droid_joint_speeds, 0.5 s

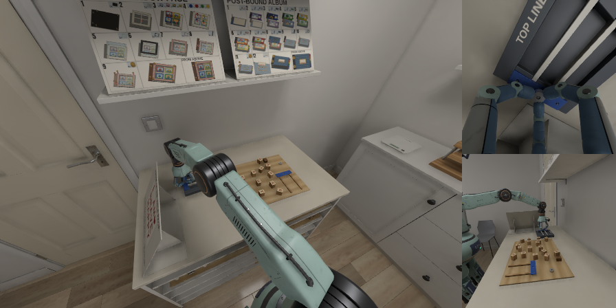R joints -17 68 41 -1 67 -168, 659 204 31, 0 1 -100, -100 -9 0, 15, tips 0 -16 132, 13 8 132, -13 7 132. Torso joints 311. Base. Camera 47 177 722, 70 -29 -65, -39 -92 0

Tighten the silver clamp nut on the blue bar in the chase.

[0.00, -0.01, 0.01, 0.01, -0.01, 1.65, 1.00, 0.000, 0.003, -0.001, -0.004, -0.003, -0.002, 0.001, -0.003, 0.000, 0.000, 0.000, 0.000, 0.000]
